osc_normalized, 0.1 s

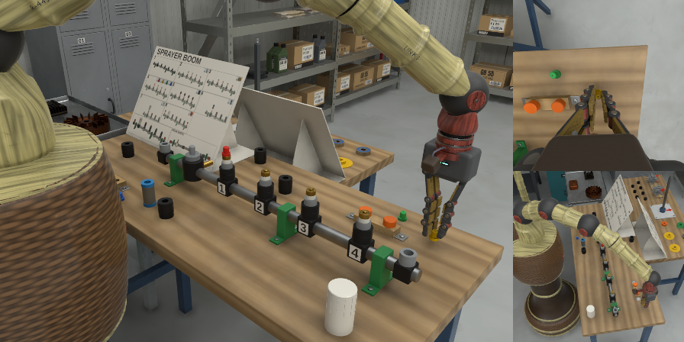R 746 -328 44, -1 0 -100, 21 -98 0, 11. Base. Camera -4 -799 558, 50 75 -43, 83 -55 0

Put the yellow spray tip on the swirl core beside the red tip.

[-0.048, 0.049, 0.055, 0.000, 0.000, 0.000, 1.00, 0.000, 0.000, 0.000]
